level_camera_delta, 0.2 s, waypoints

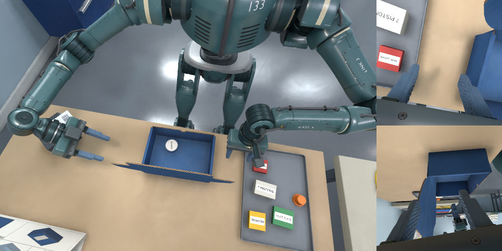R -271 584 186, 76 64 -13, 6 13 99, 60. L 176 634 173, -3 98 -20, -98 0 18, 60. Base. Camera 757, 1 91 41, 100 -1 0

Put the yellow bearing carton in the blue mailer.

R500500500500500500500 L540498473500500500500
